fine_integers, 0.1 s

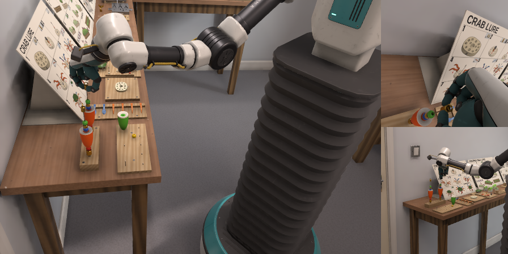R 563 -457 183, 1 1 -100, 20 -98 -1, 2, tips 17 33 107, 19 55 108, 6 45 63, -10 43 56, -22 42 51. Base. Camera 949 247 691, -61 -49 -62, -69 72 10
56291,-45680,18293,-31169,-3149,-96,181,1699,3328,10689,1915,5476,10755,644,4542,6264,-1033,4300,5604,-2223,4171,5085,0,0,0

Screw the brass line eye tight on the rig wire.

56263,-45654,18185,-31259,2862,0,0,1775,3774,10426,2034,4752,10344,646,4545,6255,-1076,4340,5639,-2192,4172,5085,20,14,1
